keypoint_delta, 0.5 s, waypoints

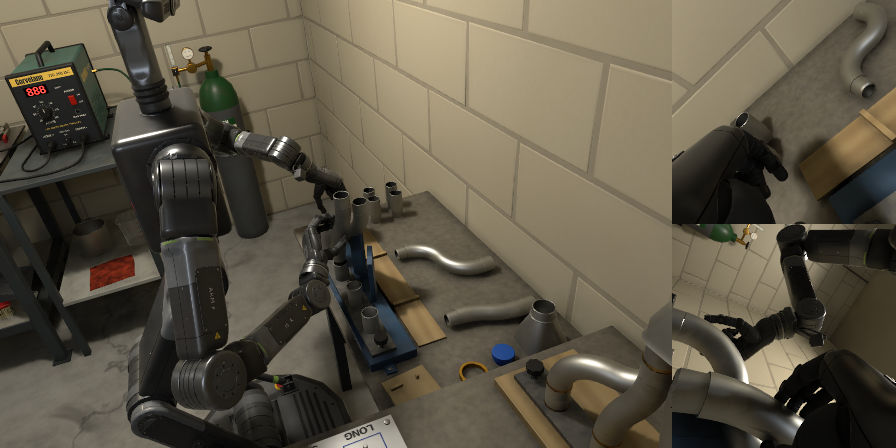R -88 684 1044, 71 0 71, -64 -41 65, 32, tips 16 23 124, 22 69 125, 5 70 125, -12 70 122, -27 66 109. L -109 750 1274, 0 100 1, -97 0 -24, 26, tips 15 -18 124, 15 -75 125, 6 -43 75, -10 -40 66, -21 -39 60. Base. Camera 876, -7 53 84, 99 13 0

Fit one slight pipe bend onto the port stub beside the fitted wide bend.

R497511501493491507511505489t499531489i499483494m500492497r500496499l499500501 L500500499505500501497500499t500500500i500500500m500500500r500500500l500500500 B499500500
